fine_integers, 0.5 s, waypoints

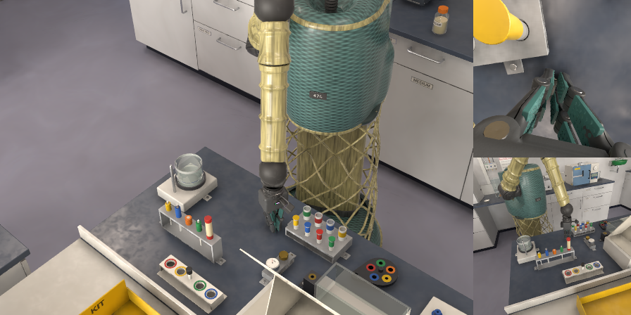R 632 -38 17, 0 0 -100, 65 -76 0, 8. Base. Camera 1975 354 1556, -70 -26 -67, -31 95 -5
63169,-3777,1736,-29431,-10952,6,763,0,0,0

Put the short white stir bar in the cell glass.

63171,-3770,5251,-29432,-10953,17,0,9,0,0
